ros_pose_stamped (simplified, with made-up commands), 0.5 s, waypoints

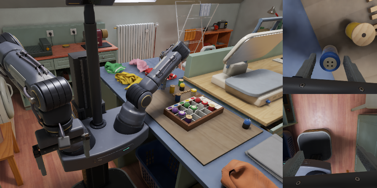R 370 -247 1137, 0 0 -100, 0 -100 0, 110. L -221 609 911, 0 0 -100, 90 -44 0, 56. Base. Camera 813 -304 1598, -71 49 -50, 55 84 4
right_pose: {position: {x: 0.3697, y: -0.2465, z: 1.1365}, orientation: {x: 1.000, y: -0.001, z: 0.000, w: 0.000}}
right_gripper: {position: 0.1100}
left_pose: {position: {x: -0.2211, y: 0.6094, z: 0.9105}, orientation: {x: -0.850, y: -0.527, z: 0.000, w: 0.002}}
left_gripper: {position: 0.0562}
base: {forward: 0.0000, left: 0.0000, turn_left: 0.000}

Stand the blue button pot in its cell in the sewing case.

right_pose: {position: {x: 0.3696, y: -0.2464, z: 1.1366}, orientation: {x: 1.000, y: -0.001, z: 0.000, w: 0.000}}
left_pose: {position: {x: -0.2209, y: 0.6096, z: 0.9105}, orientation: {x: -0.850, y: -0.527, z: 0.000, w: 0.002}}
left_gripper: {position: 0.0322}
base: {forward: 0.0001, left: -0.0001, turn_left: 0.000}
